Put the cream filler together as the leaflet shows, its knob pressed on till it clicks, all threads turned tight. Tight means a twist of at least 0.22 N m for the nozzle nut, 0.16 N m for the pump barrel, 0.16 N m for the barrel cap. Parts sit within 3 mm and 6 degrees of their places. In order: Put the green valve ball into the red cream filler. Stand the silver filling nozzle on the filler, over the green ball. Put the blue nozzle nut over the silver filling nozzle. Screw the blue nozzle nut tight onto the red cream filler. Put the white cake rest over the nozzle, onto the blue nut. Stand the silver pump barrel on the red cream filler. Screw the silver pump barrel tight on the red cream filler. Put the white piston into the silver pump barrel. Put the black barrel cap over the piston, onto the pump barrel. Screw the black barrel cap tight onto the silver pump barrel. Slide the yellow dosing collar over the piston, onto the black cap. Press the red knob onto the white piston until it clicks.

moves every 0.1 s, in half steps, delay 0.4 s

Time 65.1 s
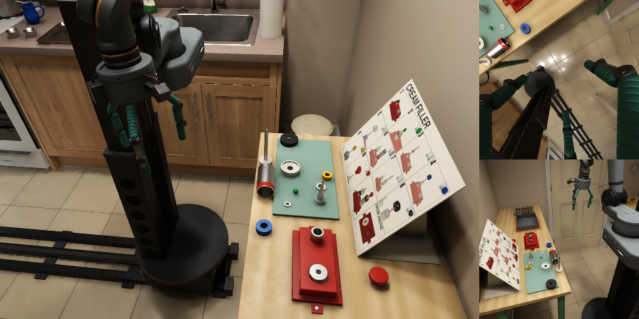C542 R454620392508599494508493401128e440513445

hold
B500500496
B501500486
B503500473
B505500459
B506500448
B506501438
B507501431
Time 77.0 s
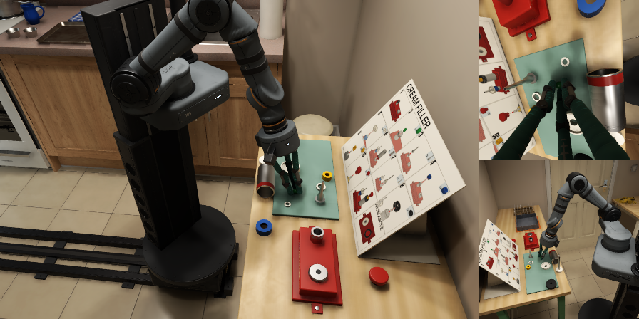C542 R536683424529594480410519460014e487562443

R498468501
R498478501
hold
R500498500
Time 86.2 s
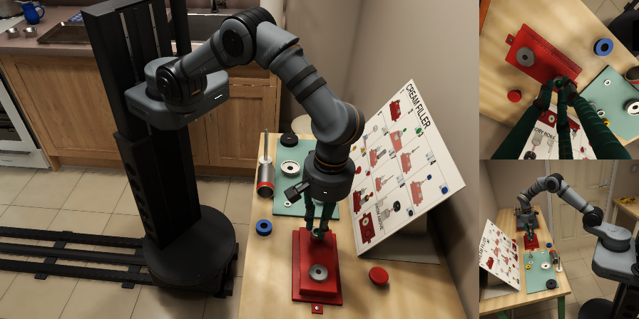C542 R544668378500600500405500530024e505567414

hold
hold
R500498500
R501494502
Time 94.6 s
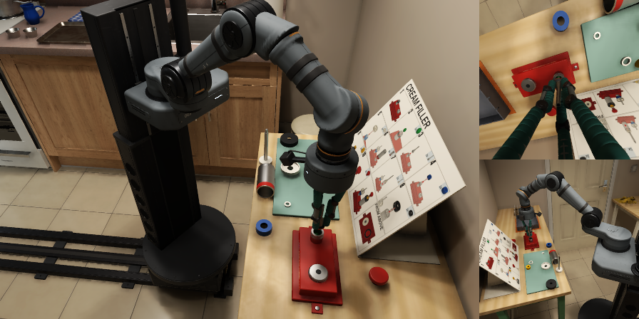C542 R544662379500600500468500595015e505565415

R500510500
R500504500
hold
hold
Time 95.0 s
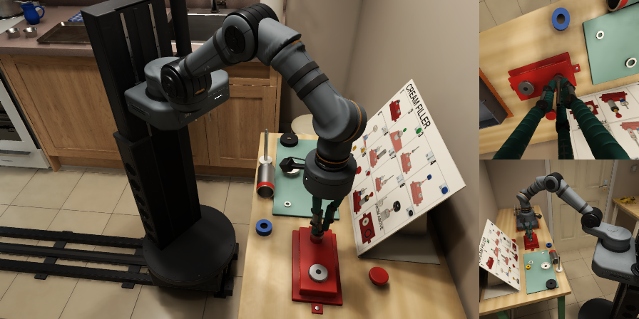C542 R544667379500600500468500595015e506566414

R500502500500500500512
hold
hold
hold
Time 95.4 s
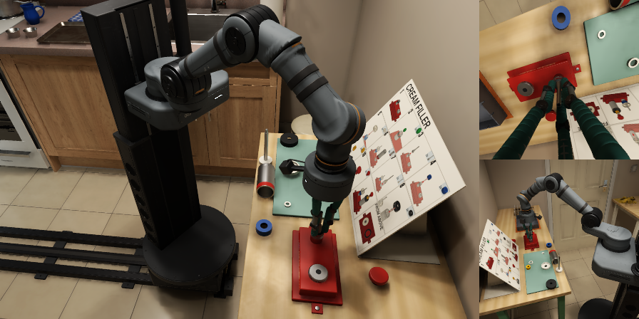C542 R544668379500600500468500595015e506567414

hold
hold
hold
hold
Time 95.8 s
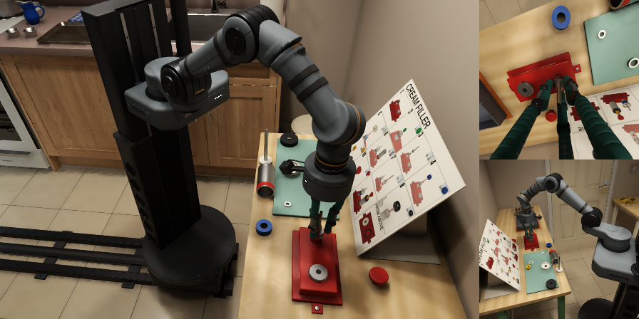C542 R544668379500600500468500595028e506567414

R500496500
R500490500
R500478500
R500464500
R500446500
R498434501
R494430502499496498500
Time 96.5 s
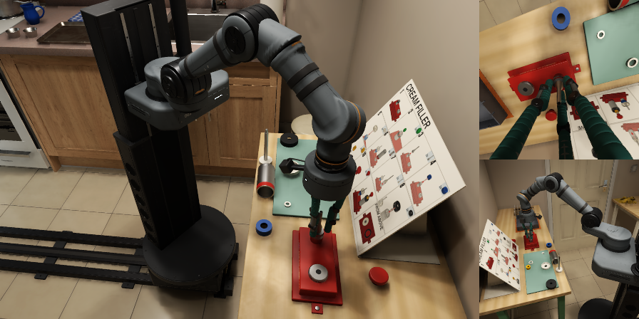C542 R544667379500600500468500595028e506566414

R489436505496494498500
R474454512491488494500
R457476519489482491528
R437498526482476488500
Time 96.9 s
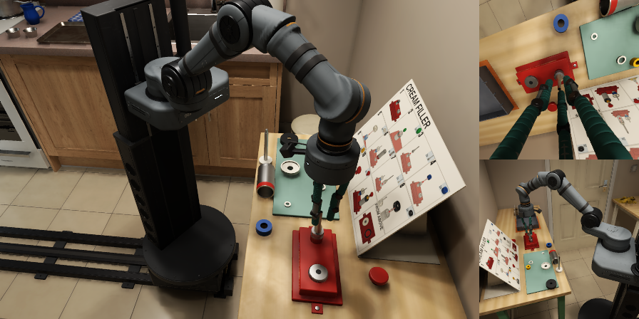C542 R544655379500600500468500595028e504562417

R426518531477470489500
R423540536482462496500
R423558536491458504500
R432574532504460512500
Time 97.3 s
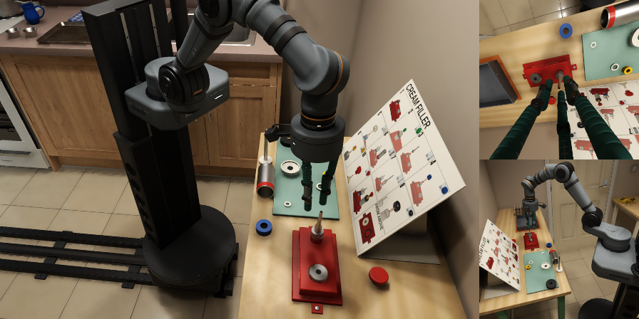C542 R537646381506599492458510590030e495553423

R444584525514462519500
R461584518520466520500
R477576512517474517500
R487560507513484511500
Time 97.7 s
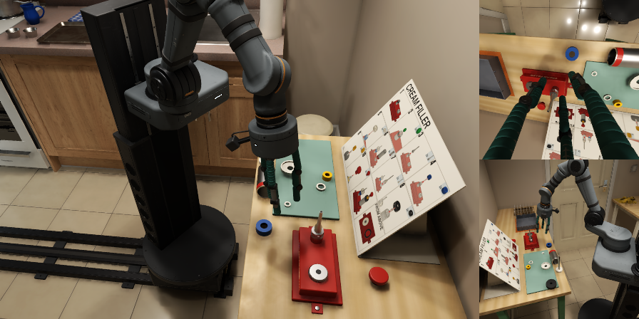C542 R521656389512598484435521573056e480544431

R494542505506490505500
R497524502504494502500
R500512500
hold
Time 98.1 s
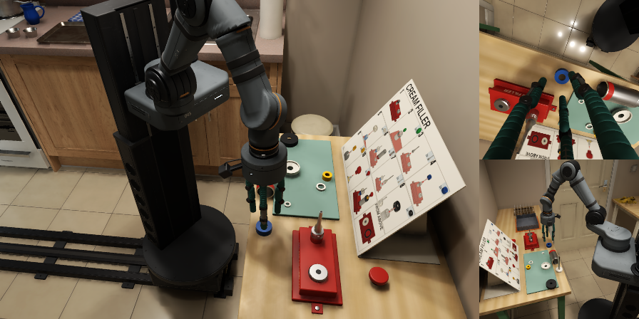C542 R513673393502600498418503558056e485551421

hold
hold
hold
hold
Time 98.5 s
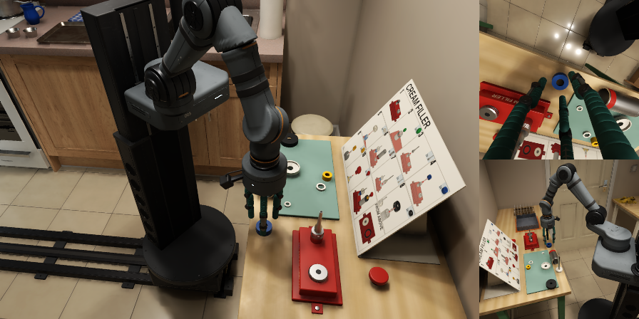C542 R513678393500600500416500555056e488556417

hold
R502510503
R505520506
R504528505
R502528503
R501524502
R498520501
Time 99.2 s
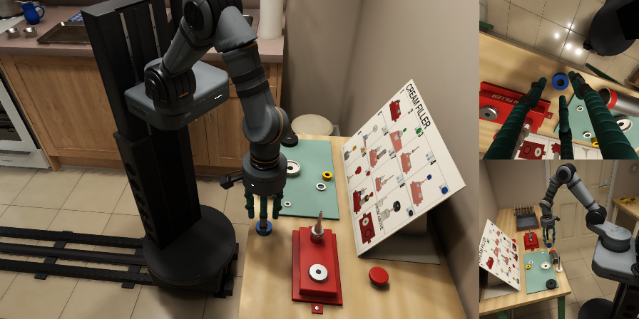C542 R513678393500600500416500555056e489556416

R500512500
hold
hold
R500498500500500500479
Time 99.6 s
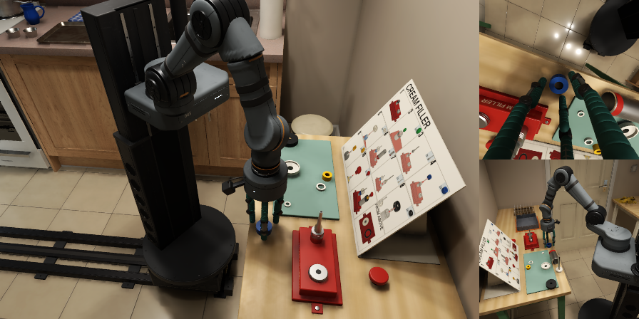C542 R513684394500600500416500555056e492559414

hold
hold
hold
hold
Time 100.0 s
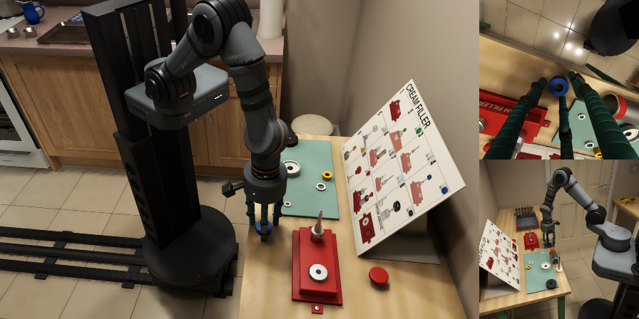C542 R513686394500600500416500555056e493560414

hold
hold
R500492500
R500484500
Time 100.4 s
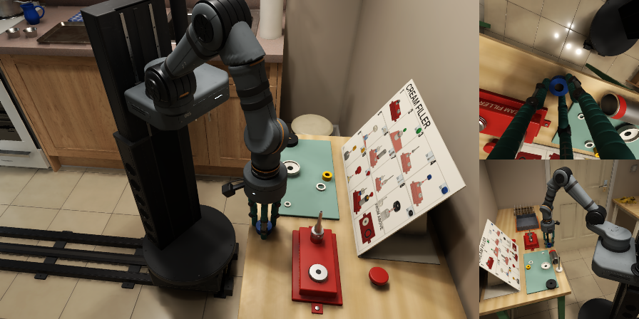C542 R513686394500600500416500555040e492560414

R500472500
R500462500
R500466500
R500478500
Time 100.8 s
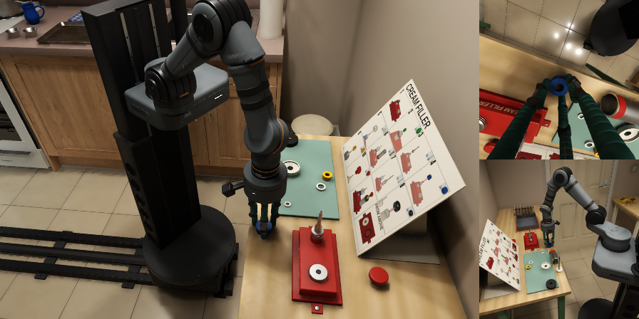C542 R513685394500600500416500555039e492560414

R500490500
hold
hold
R500498500500498500500
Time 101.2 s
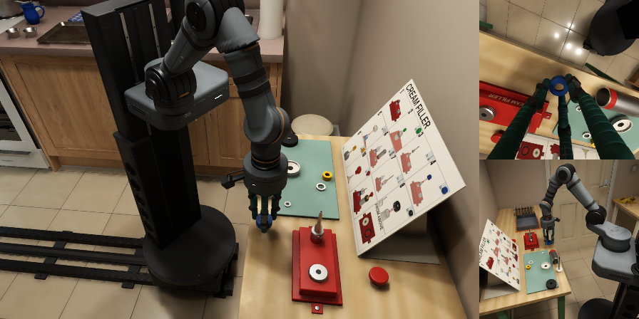C542 R513678394500600500416500555039e489556417

R502492499
R506482495496496498500
R514470492493492497500
R526454488488484494500
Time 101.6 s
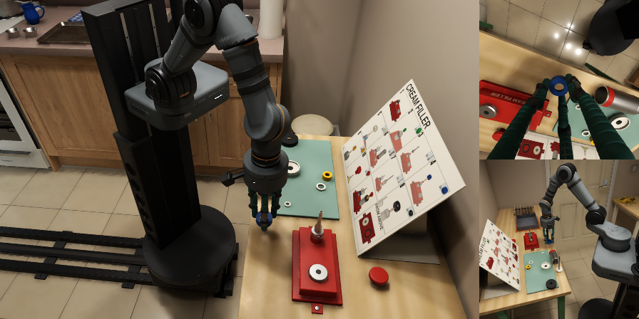C542 R513677394500600500416500555039e489555418

R540440481482476488500
R550430474478468486500
R558424471479464488500
R562422470488460497500
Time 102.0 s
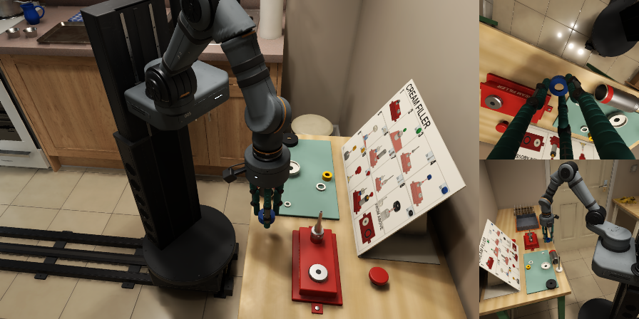C542 R516672393502600497414503550039e487553420

R564426469497458507500
R561436468509460516500
R558452471514466519500
R548476478514476517500
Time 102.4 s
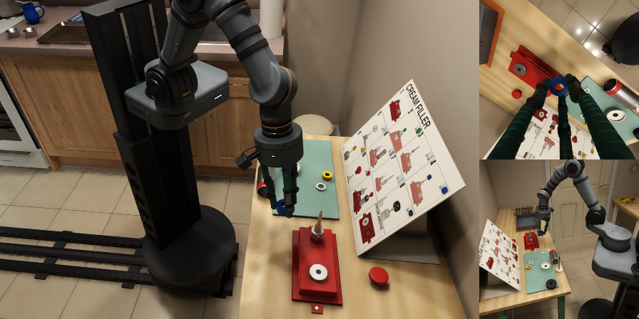C542 R527656387513598484405517526039e483547428

R537498483511482512500
R525516490507488507500
R513524493505492504500
R505520496
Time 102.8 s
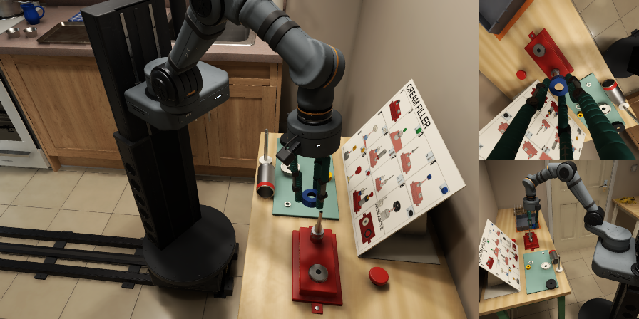C542 R540644381505600494400505500039e491552424

R502512499501498502500
R500504500500498500500
hold
hold
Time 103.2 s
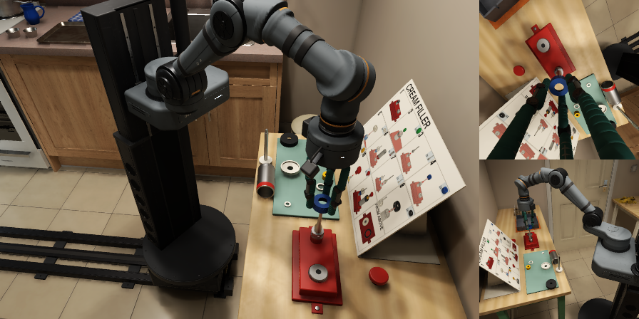C542 R544647379500600500400500491039e501560418

hold
hold
hold
R500508500
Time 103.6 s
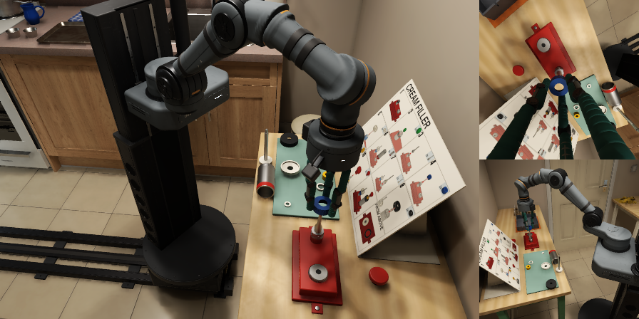C542 R544648379500600500400500490039e501561417

R502518499
R502524499
R500526500
R500538500
R500550500
R500556497
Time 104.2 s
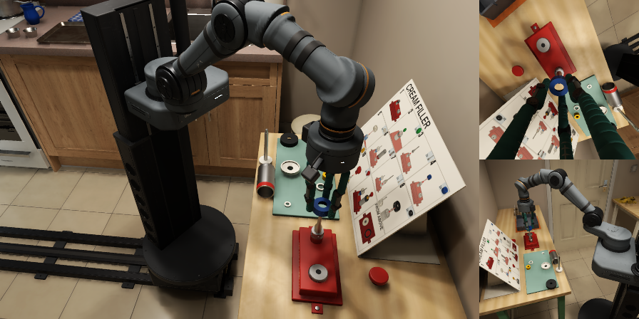C542 R544649378500600500400500490039e502562417

R499554498
R500544500
R500532500
R500524500
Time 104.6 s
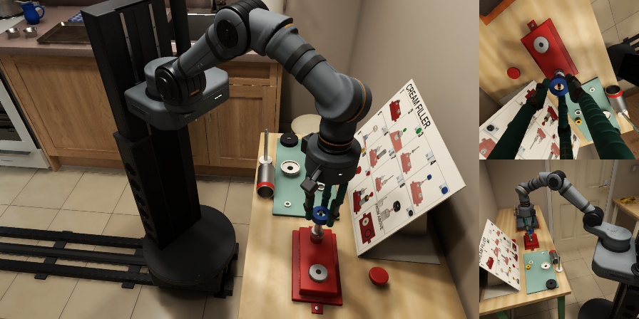C542 R544658379500600500400500490039e503564415

R500518500
hold
R500504500
hold
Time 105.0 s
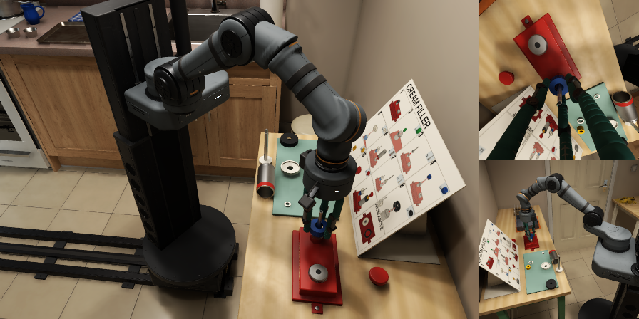C542 R544667378500600500400500491039e504568413

hold
R500504500500528500500
R500504500500556500500
R500504500500580500500
R500504500500596500500
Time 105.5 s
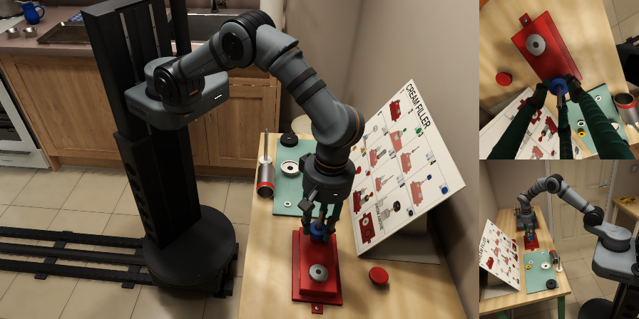C542 R544669378500600500400500490039e505569413

R500504500502606499500
R500504500502608499500
R500504500500606500500
R500504500502606499500
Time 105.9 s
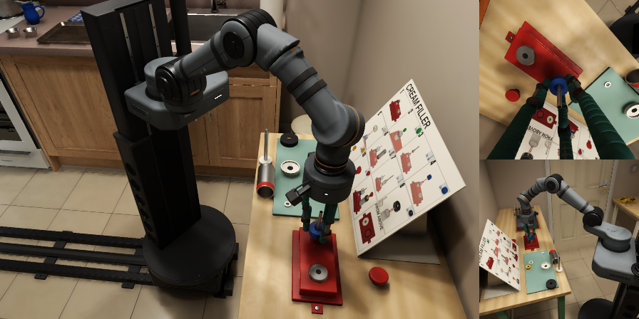C542 R544669378500600500406500535039e505568413

R500504500502606499500
R500504500500606500500
R500504500500606500500
R500504500502606499500
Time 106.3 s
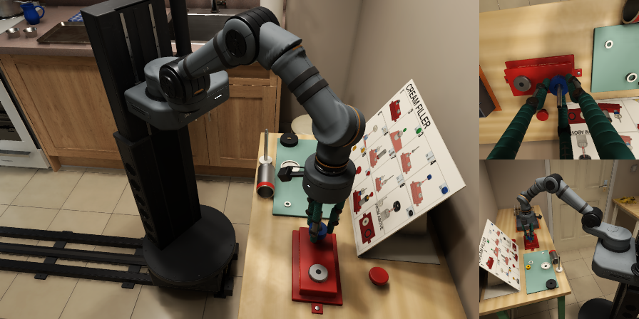C542 R544669378500600500459500591039e507568414

R500504500500606497500
R500504500499606498500
R500504500502606499500
R500504500502608499500
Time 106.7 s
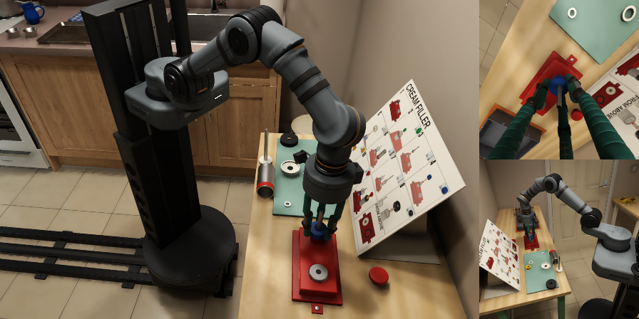C542 R544670378499600500535500594039e508567414

R500504500500608500500
R500504500500606500500
R500504500502606499500
R500504500502606499500
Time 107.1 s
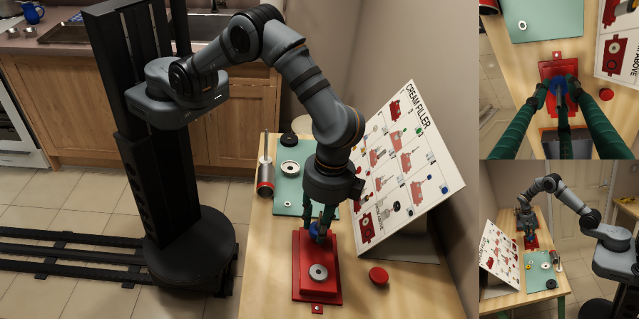C542 R544670378500600500591500542039e509567415

R500504500500606500500
R500504500500606500500
R500504500499606498500
R500504500500606500500
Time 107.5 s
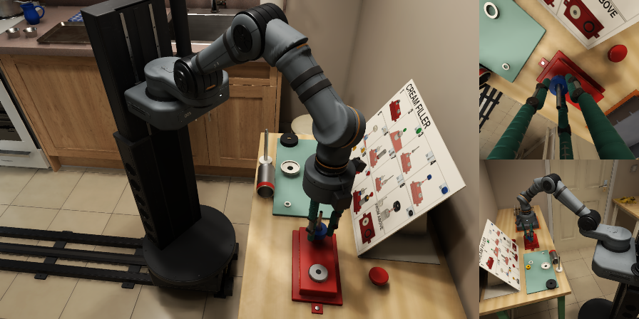C542 R544670378500600500594500465039e510567416

R500504500500606500500
R500504500499606498500
R500504500502608499500
R500504500502604499500
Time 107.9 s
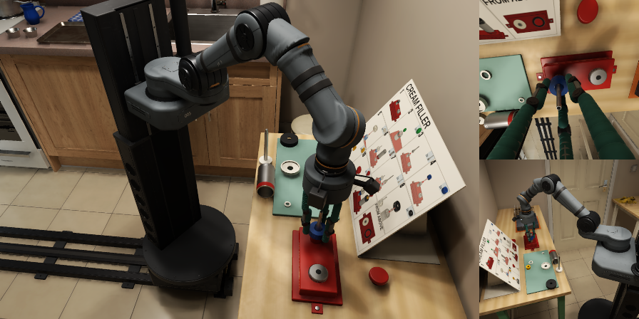C542 R544670378500600500542500409039e512567418

R500504500500590500500
R500504500500570500500
R500504500500540500500
hold
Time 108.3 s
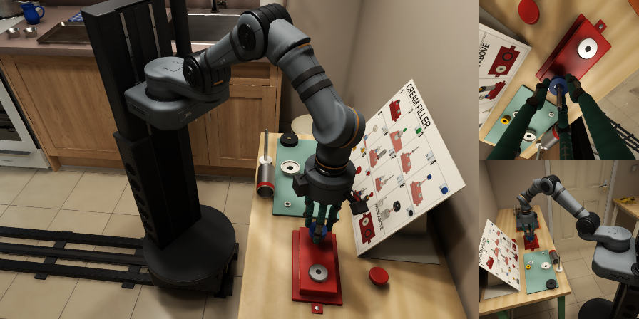C542 R544670378500600500465500406039e513568419

hold
hold
R500504500500502500510
hold
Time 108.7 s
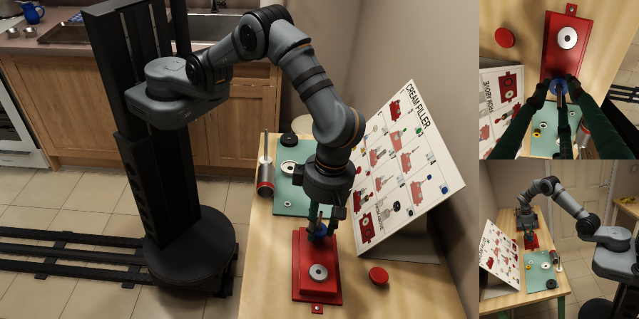C542 R545670378500600500430500429039e514568420

hold
hold
hold
hold
R500500500500488500500
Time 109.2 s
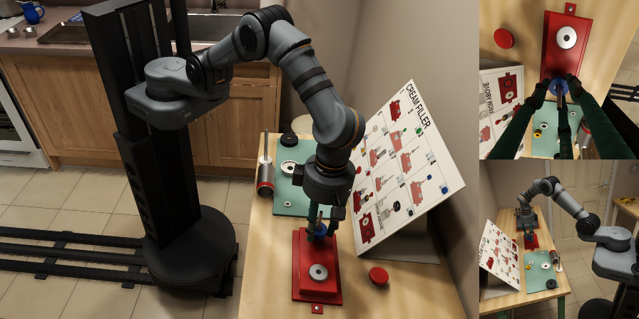C542 R545670378500600500429500429045e514569420

R500500500500466500500
R499500498500438500500
R499500498500412500500
R500500500500396500500
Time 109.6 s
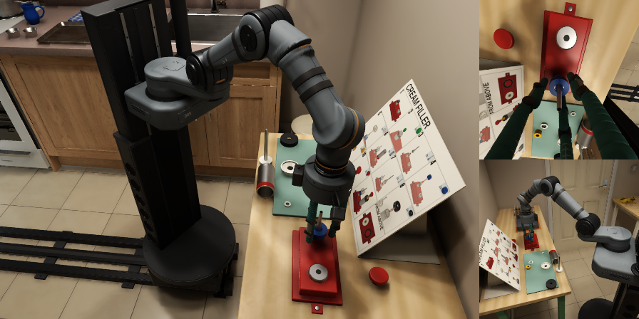C542 R544670378500600500430500429049e514569420

R500498500500390500500
R500498500500390500500
R500500500500390500500
R500500500500390500500
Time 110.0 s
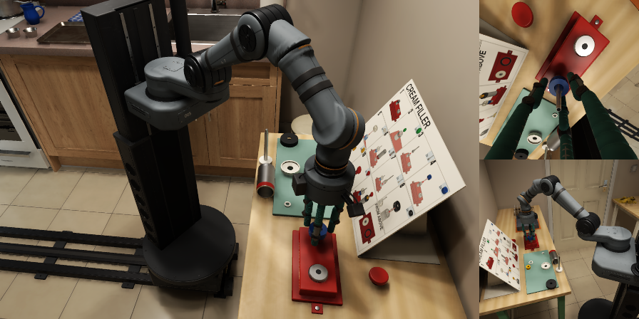C542 R544670378500600500475500403049e513568419

R500500500500390500500
R500500500500390500500
R501500502500390500500
R501500502500390500500
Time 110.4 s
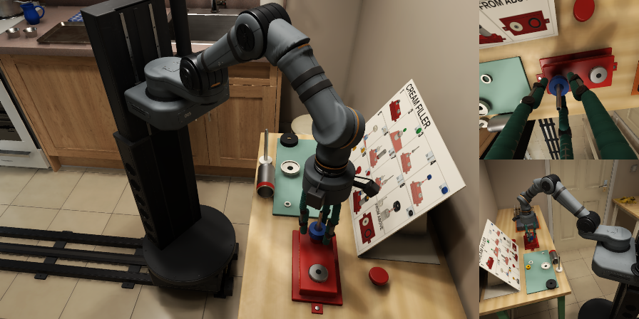C542 R544670378500600500554500416049e512567418

R500500500500390500500
R500500500500390500500
R500500500500390500500
R500500500501390502500
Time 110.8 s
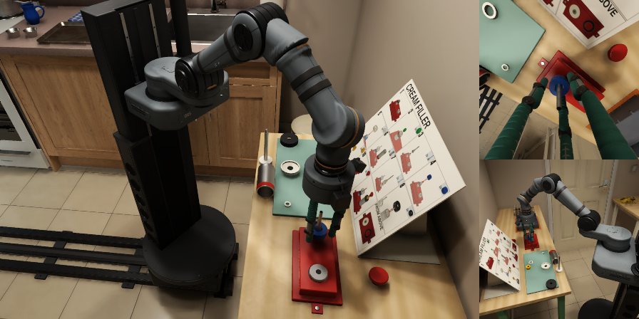C542 R544670379500600500599500483049e511566417

R500500500501390502500
R500500500500390500500
R500500500500390500500
R500500500500390500500
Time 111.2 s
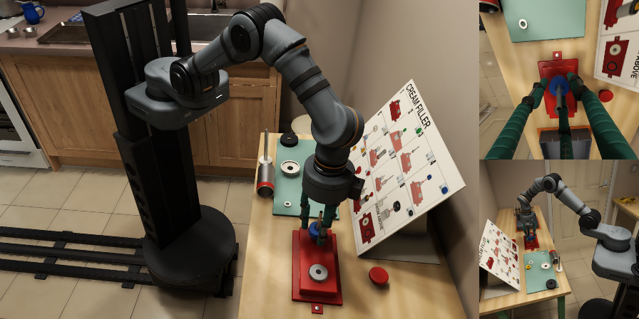C542 R544670379500600500579500561049e509566416

R501500502500390500500
R500500500500404500500
R500500500500426500500
R500500500500454500483
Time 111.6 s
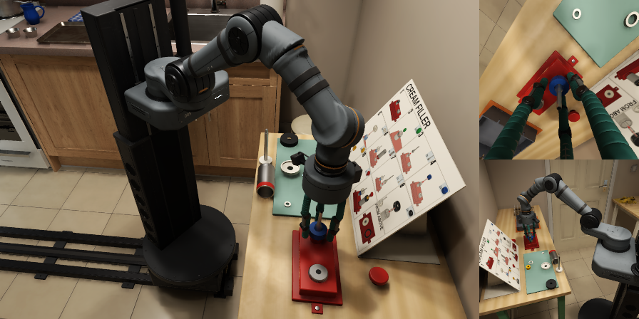C542 R544670379500600500508500600049e508567415

R500500500500480500500
hold
hold
hold
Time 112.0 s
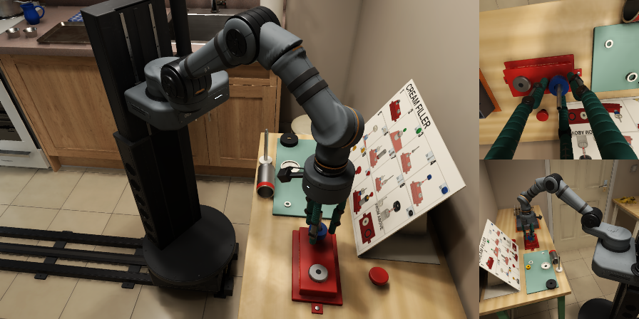C542 R544670379500600500447500585049e507567414

hold
hold
hold
R501500502500514500500
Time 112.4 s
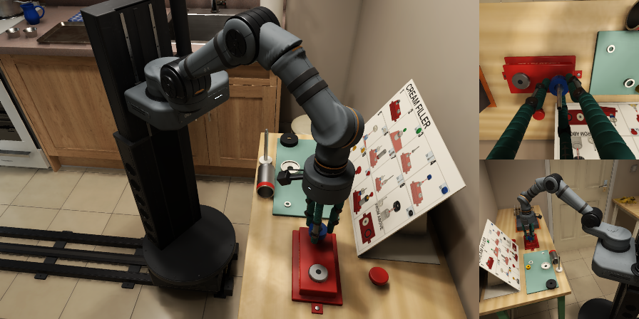C542 R544670378500600500443500582041e507567414

R501500502500540500500
R501500502500568500500
R501500502500590500500e499502498
R501500502502602499500
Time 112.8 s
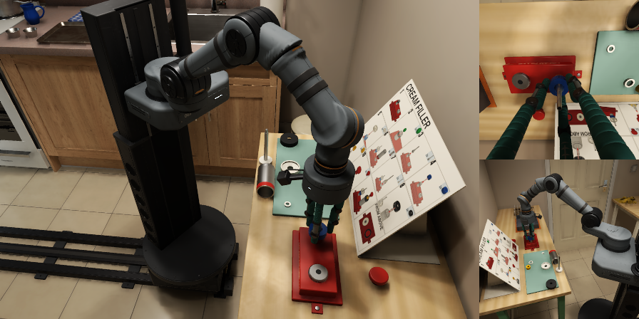C542 R544670378500600500444500583040e507567414

R500500500502608499500
R501500502500610500500
R501500502502608499500
R501500502502608499500
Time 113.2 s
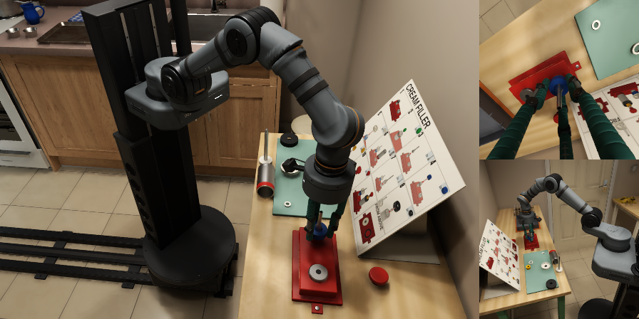C542 R544670378500600500495500600040e507567414

R501500502502608499500
R501500502502610499500
R501500502502608499500
R501500502500608497500
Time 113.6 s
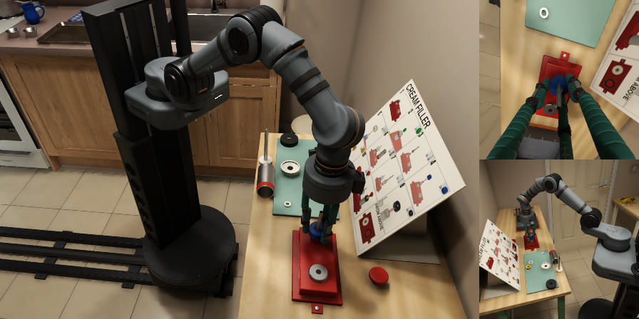C542 R544670378500600500569500572040e508567414

R501500502500608497500
R501500502500608497500
R501500502500608497500
R501500502500608497500
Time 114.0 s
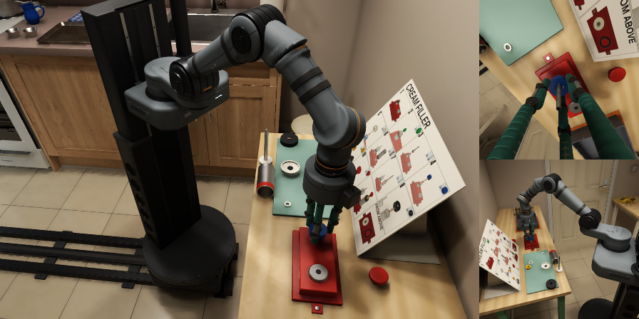C542 R544670378499600500600501499040e510567415

R501500502499608498500
R501500502499610498500
R500500500500610497500
R500500500500608497500
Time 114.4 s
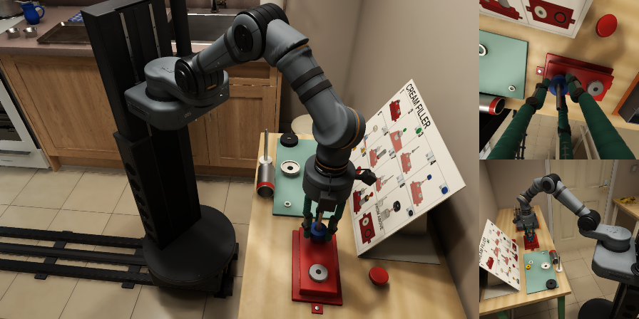C542 R544670378500600500569500428040e511567417

R500500500499608498500
R501500502499598498500
R501500502499582498500
R498500501499554498500
